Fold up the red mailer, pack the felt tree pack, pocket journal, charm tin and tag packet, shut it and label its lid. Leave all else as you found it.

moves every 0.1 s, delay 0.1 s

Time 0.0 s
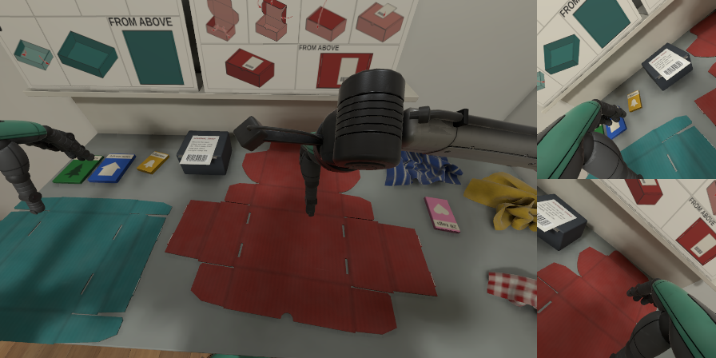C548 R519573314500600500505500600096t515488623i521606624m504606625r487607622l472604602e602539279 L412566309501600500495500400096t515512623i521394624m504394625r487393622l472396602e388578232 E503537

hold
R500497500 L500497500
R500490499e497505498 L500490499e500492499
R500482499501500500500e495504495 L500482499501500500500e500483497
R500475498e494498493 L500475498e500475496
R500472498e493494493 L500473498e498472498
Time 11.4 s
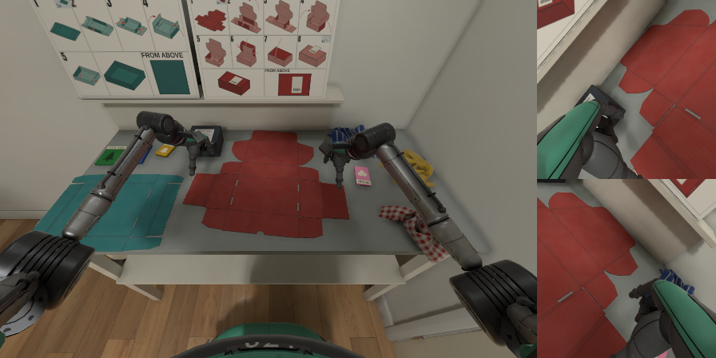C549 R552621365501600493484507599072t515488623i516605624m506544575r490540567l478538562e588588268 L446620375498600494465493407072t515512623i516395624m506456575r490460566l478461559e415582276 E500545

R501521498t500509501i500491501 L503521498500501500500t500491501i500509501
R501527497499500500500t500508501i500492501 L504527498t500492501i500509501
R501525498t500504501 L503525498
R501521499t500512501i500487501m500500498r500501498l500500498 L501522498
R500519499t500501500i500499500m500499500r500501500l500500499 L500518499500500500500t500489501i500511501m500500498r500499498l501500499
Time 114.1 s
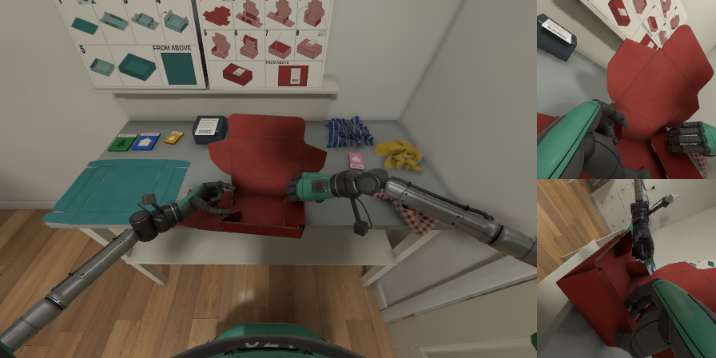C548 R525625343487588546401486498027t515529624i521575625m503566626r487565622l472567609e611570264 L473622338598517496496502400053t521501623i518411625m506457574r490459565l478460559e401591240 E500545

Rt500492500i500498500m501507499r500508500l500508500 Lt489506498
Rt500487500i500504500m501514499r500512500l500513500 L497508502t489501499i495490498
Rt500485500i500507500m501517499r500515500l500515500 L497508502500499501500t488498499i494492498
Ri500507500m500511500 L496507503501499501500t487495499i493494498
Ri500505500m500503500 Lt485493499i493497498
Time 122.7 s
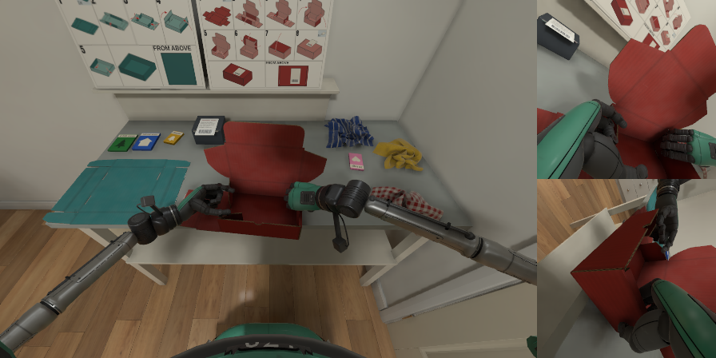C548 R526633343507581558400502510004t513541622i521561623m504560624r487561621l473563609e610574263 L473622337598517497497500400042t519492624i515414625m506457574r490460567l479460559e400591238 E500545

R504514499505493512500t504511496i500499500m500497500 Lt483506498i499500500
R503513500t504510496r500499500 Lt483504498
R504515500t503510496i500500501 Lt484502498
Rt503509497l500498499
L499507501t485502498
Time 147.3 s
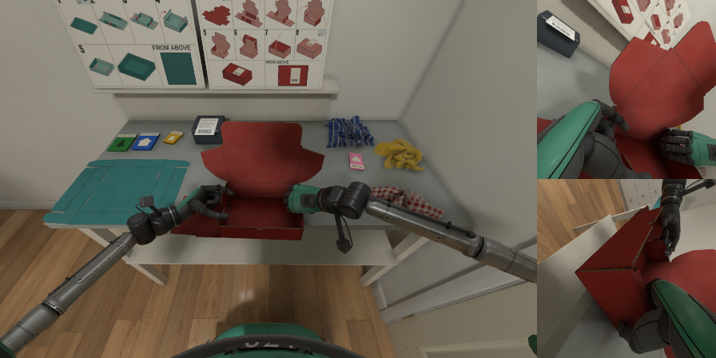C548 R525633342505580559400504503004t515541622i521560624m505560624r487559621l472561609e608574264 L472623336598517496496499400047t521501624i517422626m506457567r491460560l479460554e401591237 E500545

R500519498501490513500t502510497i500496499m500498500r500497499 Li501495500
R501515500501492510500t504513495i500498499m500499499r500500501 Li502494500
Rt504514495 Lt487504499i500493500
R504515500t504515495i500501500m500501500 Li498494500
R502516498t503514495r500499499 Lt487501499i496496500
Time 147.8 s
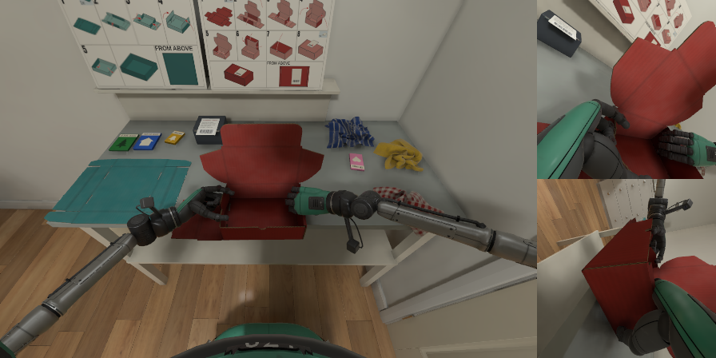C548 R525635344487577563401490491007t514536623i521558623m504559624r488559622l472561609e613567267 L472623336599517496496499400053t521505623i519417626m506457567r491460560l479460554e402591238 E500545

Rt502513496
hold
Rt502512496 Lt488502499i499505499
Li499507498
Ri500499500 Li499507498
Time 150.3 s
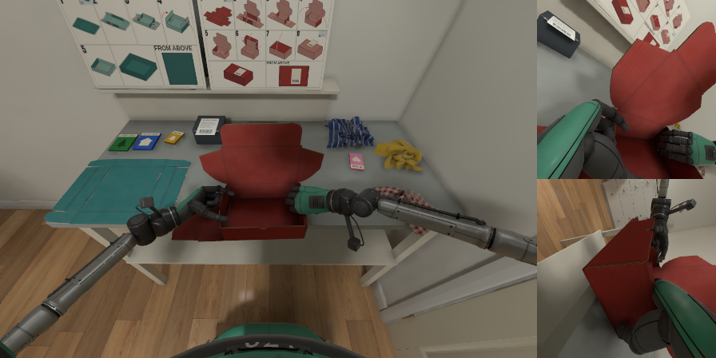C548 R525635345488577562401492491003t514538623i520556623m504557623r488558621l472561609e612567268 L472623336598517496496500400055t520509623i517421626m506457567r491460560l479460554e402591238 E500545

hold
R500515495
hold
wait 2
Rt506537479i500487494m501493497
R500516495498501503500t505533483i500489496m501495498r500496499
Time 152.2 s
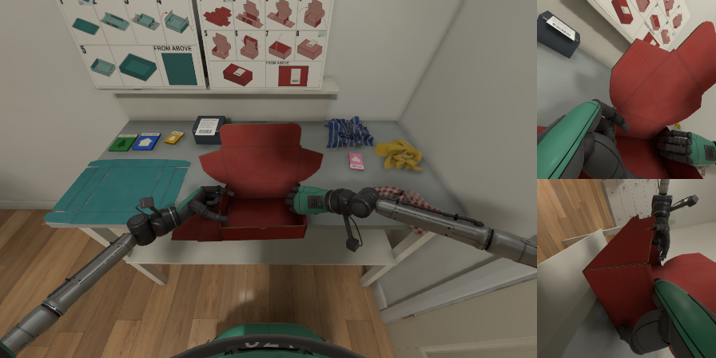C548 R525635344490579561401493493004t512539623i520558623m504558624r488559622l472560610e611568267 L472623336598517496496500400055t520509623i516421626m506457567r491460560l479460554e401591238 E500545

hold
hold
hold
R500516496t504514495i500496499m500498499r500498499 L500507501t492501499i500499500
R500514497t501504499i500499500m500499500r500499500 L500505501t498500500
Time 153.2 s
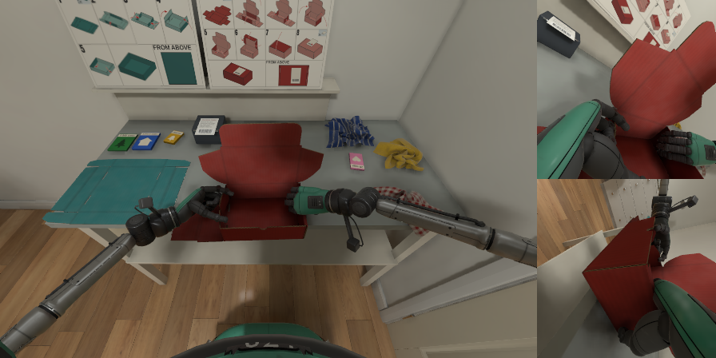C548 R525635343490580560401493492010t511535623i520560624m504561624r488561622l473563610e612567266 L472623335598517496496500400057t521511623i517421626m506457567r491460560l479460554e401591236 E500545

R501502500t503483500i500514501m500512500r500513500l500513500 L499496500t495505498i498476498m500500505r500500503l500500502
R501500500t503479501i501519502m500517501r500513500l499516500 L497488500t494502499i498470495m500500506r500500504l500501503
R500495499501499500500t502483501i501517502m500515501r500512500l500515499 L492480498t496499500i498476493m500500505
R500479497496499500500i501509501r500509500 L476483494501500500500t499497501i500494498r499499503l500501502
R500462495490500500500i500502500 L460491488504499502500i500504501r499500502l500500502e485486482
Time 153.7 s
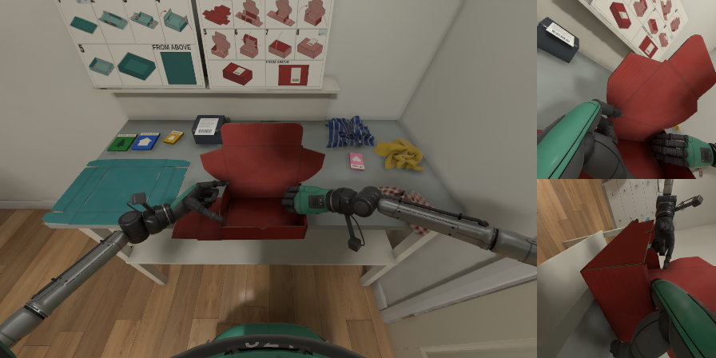C549 R525631342489580559401493491054t515513624i521582626m504581625r488579622l472583609e613566266 L467616334598518496496500400075t515514622i515390622m506457573r491460564l479461557e396587234 E500545

R500452494487500499500t500499500l500501500 L459502479512496507500i500504502r500500502e492492469
R498453493486500499500 L469508471520494512500
R490463495485500498500 L480513467525493515500r500500501
R480475498483501496500 L486515467527492516500l501500501
R470489500482501495500 L487517467527491516500m500500501
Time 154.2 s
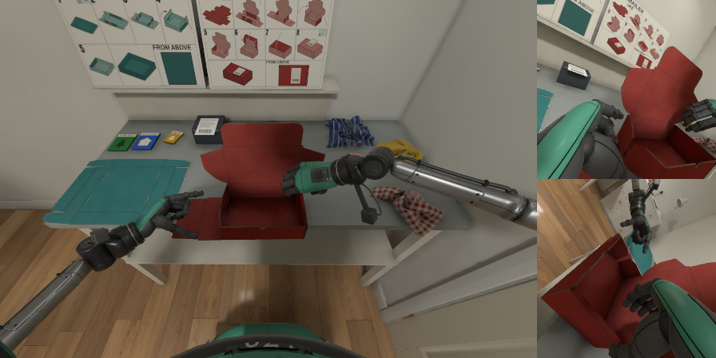C548 R521612339492593537400494494055t515511624i521582626m504582625r488582622l472584609e612559272 L452621321592536516504534406072t515513623i515394624m506457574r490460566l479461559e400588212 E500545

R466501502482501495500 L487518467527491516500
R469518502485501495500 L490520470527491516500e549513465
R476533501489501496500 L494523473527491517500
R487545500494501498500e479515509 L498527479527492517500
R496550499e487516501 L502531483527492516500
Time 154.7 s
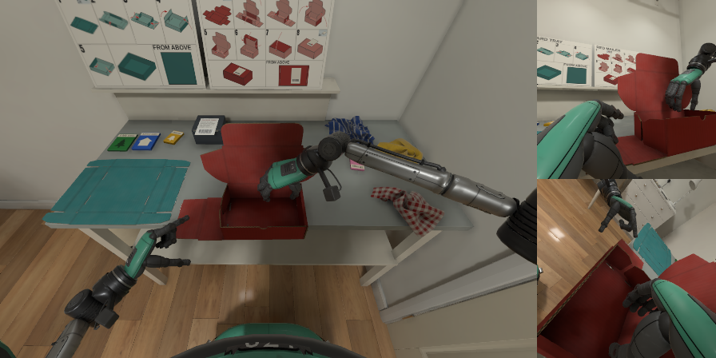C549 R508620339499599514400500496055t515511624i521582626m504582625r488582622l472584609e599563284 L447630309575545548502571430072t515513623i515394624m506457575r490460566l479461560e420593197 E500545

R500544499 L504533487528492516500
R500532500 L504535488527492516500
R500516500 L504538490523493514500
L504541494519494512500
R501504499 L505539503511496507500
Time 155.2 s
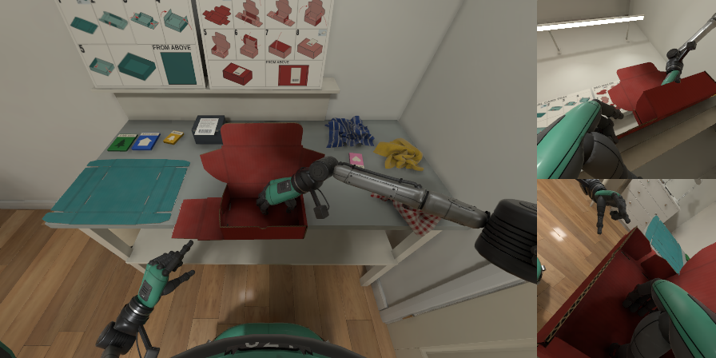C548 R508636339499599514400499496055t515511624i520581625m504582625r488582622l472584609e594569283 L447650304553533578485594471072t515513623i515394624m506457575r490460566l479461560e441602206 E500545

R501504500i501501500 L507534512
L507521523e493507534
L506509529e494505528
L504502521
L502500508
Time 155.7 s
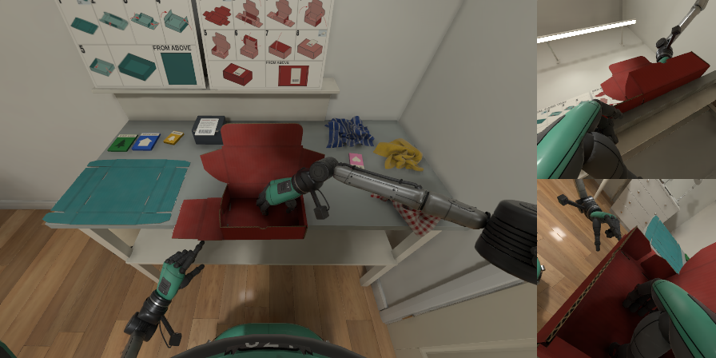C548 R508636339498599514400499496055t515511624i521581625m504582625r488582622l472584609e594569283 L450659313551531580484595474072t515513623i515394624m506457575r490460566l479461560e439606220 E500545

hold
Ri501502500
hold
Ri501502501
hold
R501506499i501502501
R501507499
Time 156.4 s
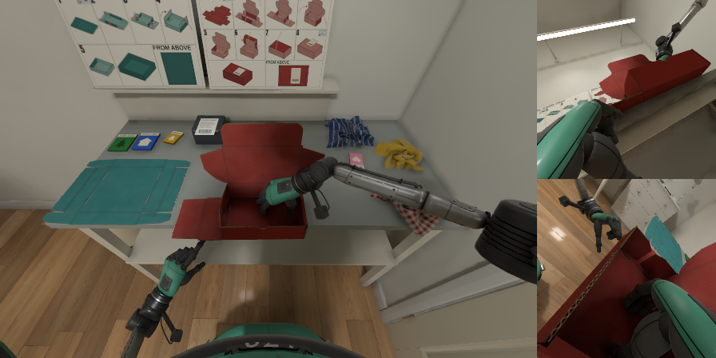C549 R508636339498599514400499496055t515512624i521581625m504582625r488582622l472584609e594569283 L450659314551531580483595474072t515513623i515394624m506457575r490460566l479461560e439606221 E500545

hold
hold
Ri501503500
hold
hold
R501508499t501501500i501503500
Ri501504500
hold
Ri501504501
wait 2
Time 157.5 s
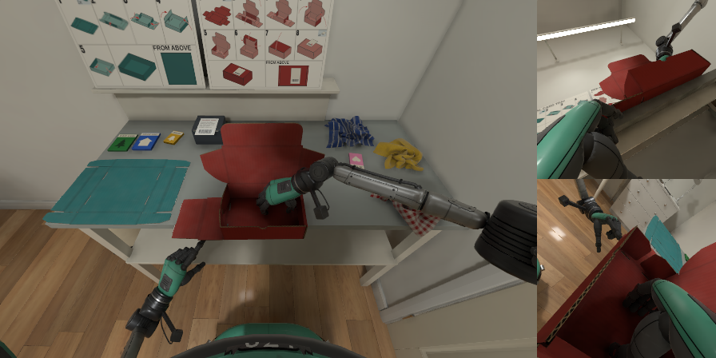C548 R507636339498599514400499496055t515512624i521581625m504582625r488582622l472584609e594570284 L450659314551531580483595474072t515513623i515394624m506457575r490460566l479461560e439606221 E500545

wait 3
Ri501505500
hold
hold
L500489504500501500500
L500478507500502500500
Ri501505501 L503472505
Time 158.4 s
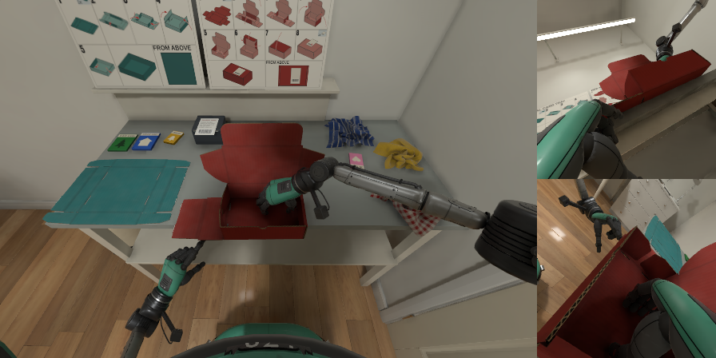C548 R508636339498599514400499496055t515512624i521581625m504582625r488582622l472584609e594570283 L450656315552531579483595474072t515513623i515394624m506457575r490460566l479461560e440606219 E500545

L506472502
L512472501
L516475501e508496481
Ri501506500 L520480501501500500500i501494498e508496485
L521485501e509497489
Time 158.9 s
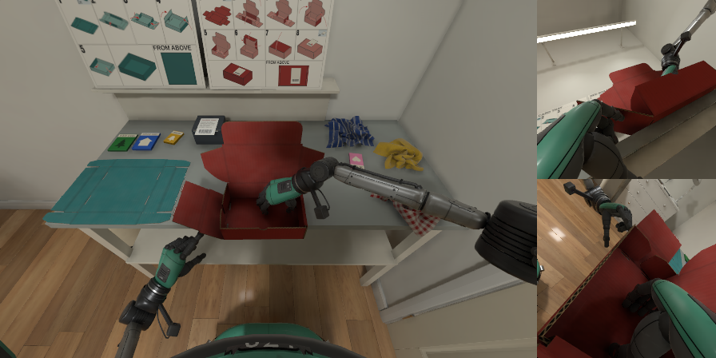C548 R508636339498599514400498496055t515511624i521581626m504582625r488582622l472584609e594570283 L454643315553532579483595474070t515513623i514398625m506457575r490460566l479461560e443604210 E500545

Rt501502500 L521489502i502493497e506497491
L519493501i502494498e500497493
Rt501502501i501506501 L512496501i502495498e498498495
L505499501e499499498
hold
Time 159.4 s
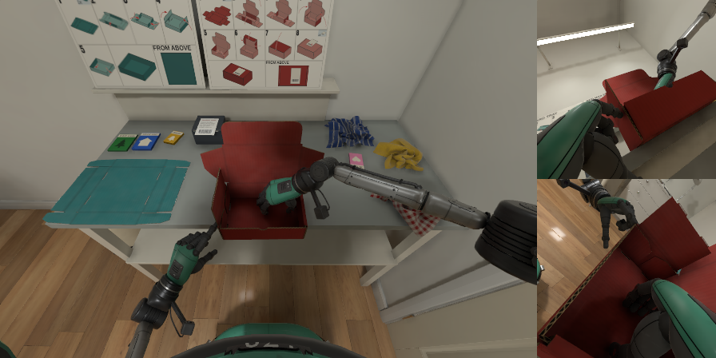C548 R508636339498599514400499496054t515512625i521581626m504582625r488582622l472584609e594570284 L464638316553531579483595474073t515513623i515392622m506457575r490460566l479461560e445602205 E500545

Rt501501500 Li502500500
R501508499 Li502502501
Li501504502
Ri500507500 Li501507502
L496502499i501508503
L485506496i501508502
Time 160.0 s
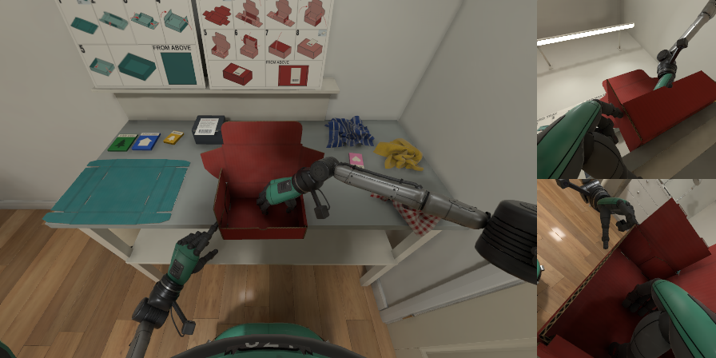C548 R508636339498599514400499496054t515512625i521582626m504582625r488582622l472584609e594570283 L464638316553531579483595474071t515513623i516396624m506457575r490460566l479461560e445602205 E500545

L475509491500501501500i501507502
L470508484500502503500i501506501
Rt501500499 L468502480500504508500i501504501
Ri501506499 L462490483499509517500i500498500e461487485
Rt501499499 L457478490499514523500i499491498e446482487
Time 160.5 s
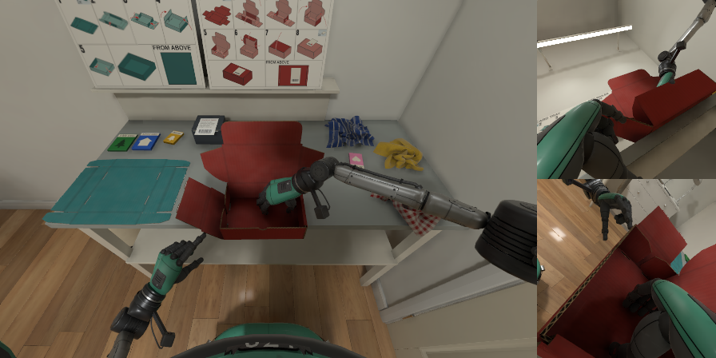C548 R508636339498599514400499496054t515512625i521582626m504582625r488582622l472584609e594570283 L452641309553533578477594475067t515513623i517405626m506457575r490460566l479461560e438601203 E500545

Rt501499500 L456472497499516527500i499490498e441479493
L460473503500516527500i499493498e444479503
Ri501506501 L465475514500517527500
R501508499t501500501 L470477525500518527500
L473479531500518527500
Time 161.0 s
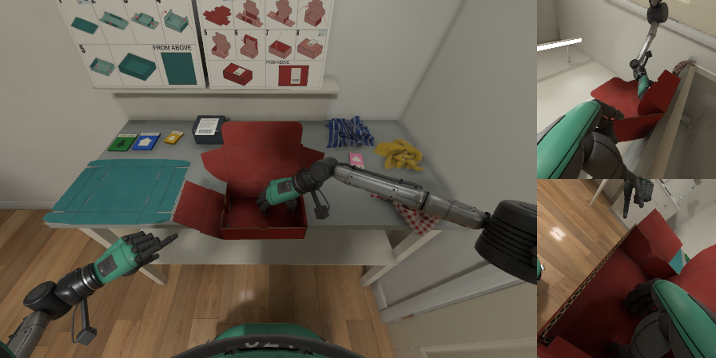C548 R508636339498599514400499496055t515512624i521582624m504582625r488582622l472584609e594570284 L431630307551559563432572487071t515513623i515396624m506457575r490460566l479461560e410591202 E500545

L475480533500518526500
Ri501506501 L476481533500517526500
R501508499 L478483529500515524500
L487490517499509514500e481481525
L495496506
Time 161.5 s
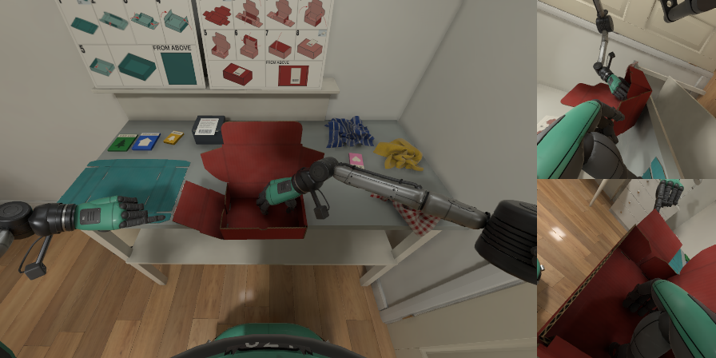C548 R508636339498599514400499496054t515512624i521581626m504582625r488582622l472584609e594570283 L417620323534581548406531515070t515512623i515398625m506457575r490460566l479461560e387578226 E500545

R501508499 L499500501500500500500
Rt501499500 L500500501
hold
hold
hold
Ri501507500 Li502497499m499499511r500501505l500500501
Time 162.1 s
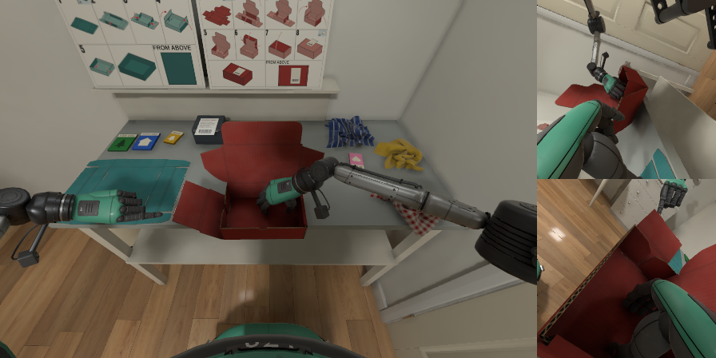C548 R508636339498599514400498496054t515512624i521581626m504582625r488582622l472584609e594570283 L417620323533581548406530515070t515512623i515398625m506457575r490460566l479461560e387577226 E500545

Li504497499m498490531r499499525l501502514
Li505497499m498462547r497473550l499490537
Li504496499m498441537r497443549l493459546
Lm500456519r499443529l491438529
Lm501474502r500463506l494446505
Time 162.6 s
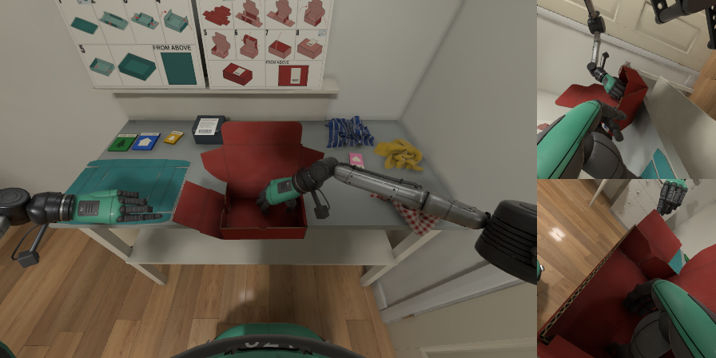C548 R508636339498599514400499496054t515512624i521582625m504582625r488582622l472584609e594570283 L417620323533581548406530515093t515512623i521397625m503412625r487423622l476439606e387577226 E500545

Rt500498501 Lm500488499r500481498l499474494
Ll501490495
Lm500496500r500494499
hold
Rt500498500i500505500
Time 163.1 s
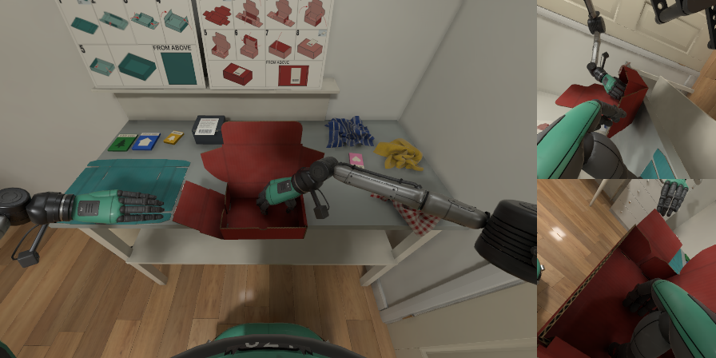C548 R508636339499599514400499496055t515512625i521583626m504582625r488582622l472584609e594570284 L417620323533581548406530515096t515513623i521395624m504394625r487394622l472397603e387577226 E500545

Rt500504499i500499500m500499500
Rt501510499i500495500m500497500
Rt501514498i500492499m500496499
Rt501511499i500493500m500498500
Rt501506499i500495500
Rt501499500i500497500m500501500
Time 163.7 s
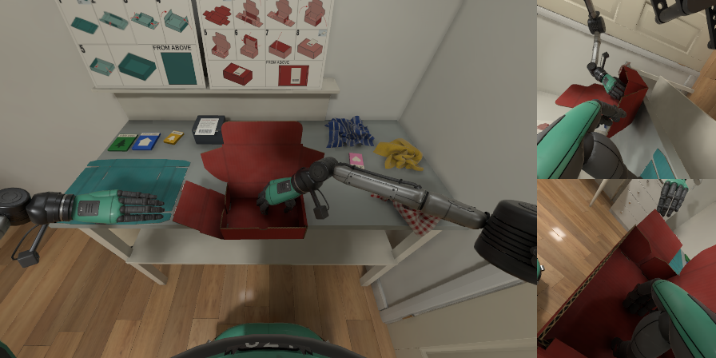C548 R507636339498599514400499496044t515521624i521581625m504579625r488582622l472584609e594570283 L417620323533581548406530515096t515512623i521395624m504394625r488393622l472396602e387577226 E500545

Rt500496500i500498500m500502500
Rt500495501i500499500
R503508500
Rt501494501
Ri500500501
Rt501493501
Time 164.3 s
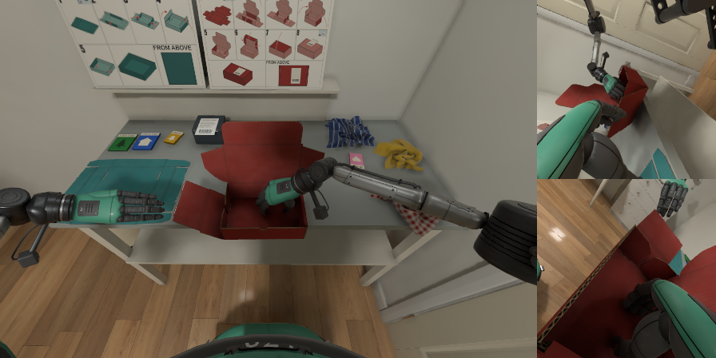C548 R507636339498599514400498496046t515519624i520580625m504581625r488582622l472584609e594570284 L417620323533581548406530515096t515512623i521395624m504394625r488393622l472396602e387577226 E500545

hold
Rm500501500
hold
hold
hold
Ri501501500
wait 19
L502501507t500490502i500505501m500505500r500505500l500503502
L503502513t500484502i500511501m500511500r500510500l500508504
L504503516t500484501i500511500m500512500r500511500l500509505
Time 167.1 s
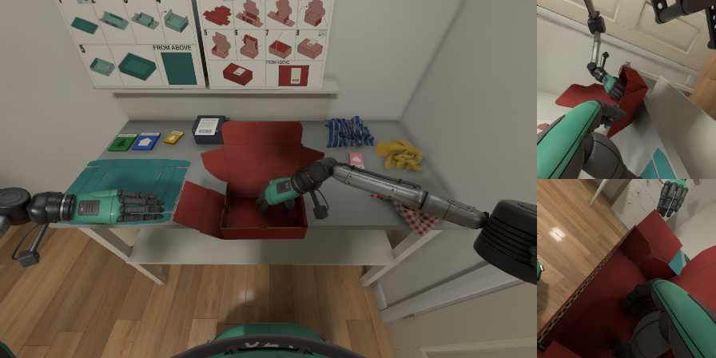C548 R507636339498599514400499496047t515518624i521581625m504581625r488582622l472584609e594570284 L417620325534581548406530515095t515508624i521399626m504397625r488397622l472397603e388578229 E500545

L504503516500501499500t500489500i500508499m500512500r500511500l500508504
L506503517500501498500t500490499i500508499m500512500r500511500l500508503
L509503518500501497500t499494500i500511500m500512500r500511500l500511502
L519505520500502495500t500493500i500503500m500501500r500506500l500506501
L528504520500504493500t501479498i500509500m500503500r500505500l500505500
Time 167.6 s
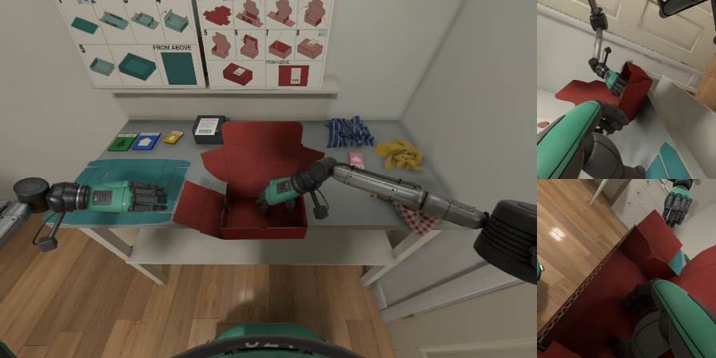C548 R507636339498599514400499496047t515518624i521581625m504581625r488582622l472584609e594570284 L421622333537580547407533517059t515490624i521416625m504416625r488415622l472414609e391581238 E500545

L532496515500503495500t501500500i500501500m500501500
L532486507500502497500t501487498i500511499m500508499
L531481502t499510501i500499500m500502500
L533481501i500499500e499499498
L535484502m500496502
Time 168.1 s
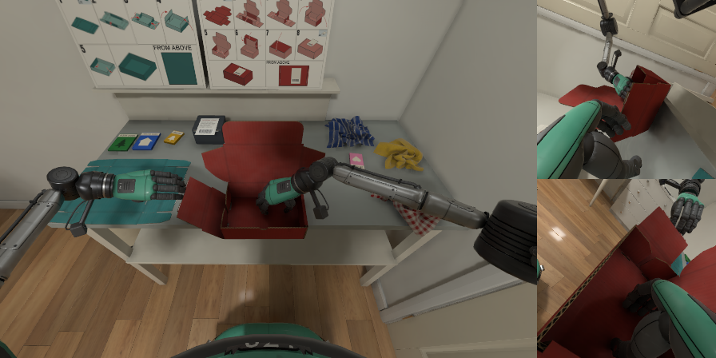C548 R507636340498599515400499496048t515518624i521580625m504581625r488582622l472584609e594570284 L437616338545577546411540521044t516481624i521421625m504422624r488418622l472417609e394584243 E500545

L536486502500499502500m500496501
L537489502
L538492501500498503500
L538496501500498504500
L538500501500497505500
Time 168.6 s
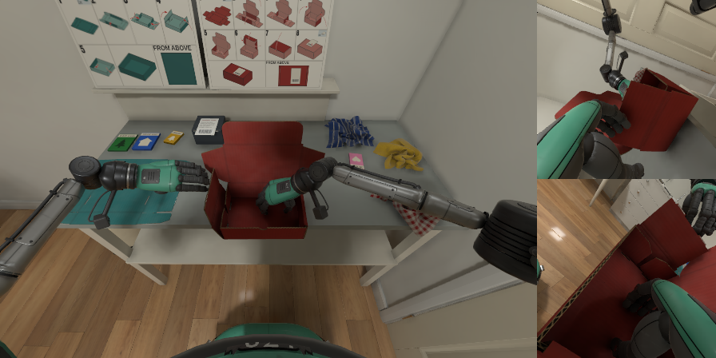C548 R507636339498599514400499496048t515518624i521580625m504581625r488582622l472584609e594570284 L455609338542578546409537519054t515488625i521419625m504417625r488418622l472417609e396585244 E500545

L537507500500496506500m501501500
L535514500500496507500
L528523499500496508500
L521530499500495508500i500497500
L512531499500495508500m499500500
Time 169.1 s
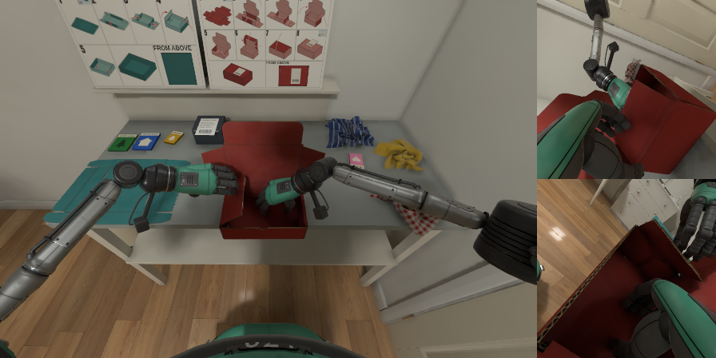C548 R507636339498599515400499496048t515518624i521580625m504581625r488582622l472584609e594570284 L470615338530582548405527514053t515488625i521421625m505418625r488418622l472417609e399587246 E500545

L506528500500496507500i501496501
L502517500
hold
Li501501500
hold
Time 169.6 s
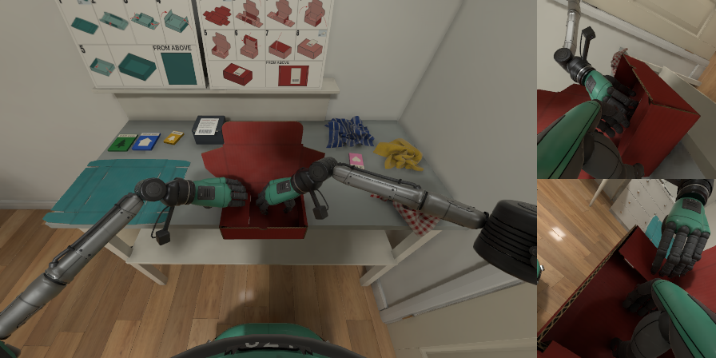C548 R507636339498599514400499496048t515518624i521580625m504581625r488582622l472584609e594570284 L473625338520584550402519508055t515488625i521416626m504418625r488418622l472417609e401590245 E500545

L500502502500500501500t500497500i500498500m500503500r500503500l500503500
L500504503500498505500t500495500i500499500m500505500r500505500l500506500
L501505504500496508500m500505500r500505500
L502506504501494510500t500496500i500499500m500505500r500505500l500506500
L503506505501494510500t500496500m500505500r500505500l500506500
L503507505501494510500t500496500m501500500r500505500l500506500
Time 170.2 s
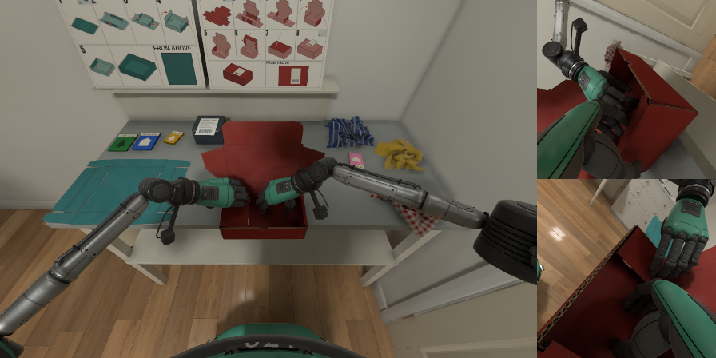C548 R507636339498599515400499496048t515518624i521580625m504581625r488582622l472584609e594570284 L473627339508585551400508502049t515483625i521414626m504424625r488424622l472424609e402590247 E500545

L502506505501494510500t500495500r500506500l500505500
L502506504501494510500t500495500i500499500r500506500l500505500
L502506504501495510500t500495500r500506500l501505500
L501505503501497507500t500499500r500502500l500502500
L499504502t501492498i500504500m500502500r500491500l500489500
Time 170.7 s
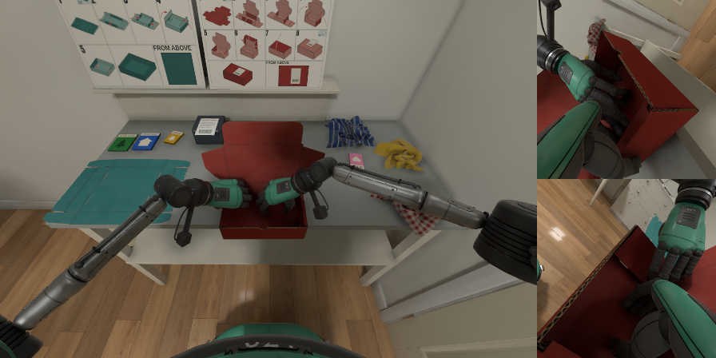C548 R507636339498599515400499496048t515518624i521580625m504581625r488582622l472584609e594570284 L474629340489584553401492493045t515478625i521413626m504422625r488432622l472432609e405592249 E500545

L498503501500499501500
L498503501500499501500
L499502501501499501500t501493499i500503500m500504500r500498500l501498500
L499502501501499501500t501493499i500504500m500505499
L499502501501499502500t501492499i500504500m500506499l500501500
